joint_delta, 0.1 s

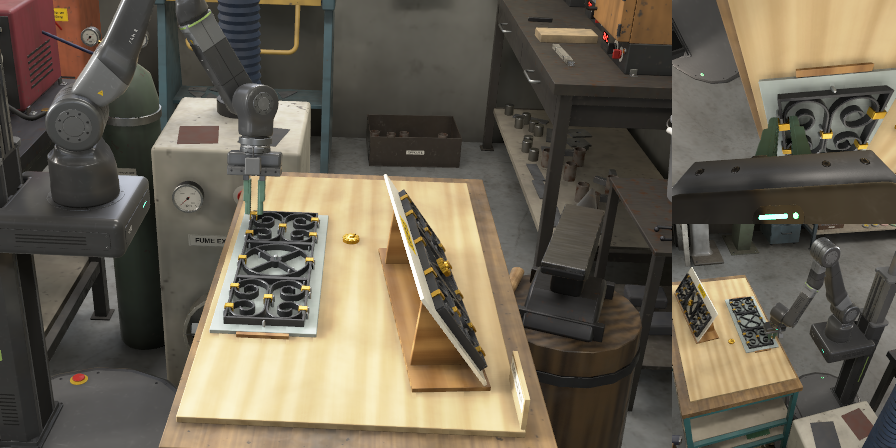R joints -9 37 115 -28 34 122, 438 -57 52, 0 -26 -96, 100 1 0, 15. Torso joints 501. Base. Camera 664 -1749 858, -3 90 -44, 100 4 3

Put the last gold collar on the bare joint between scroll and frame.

R500506502494493507491 B500500500
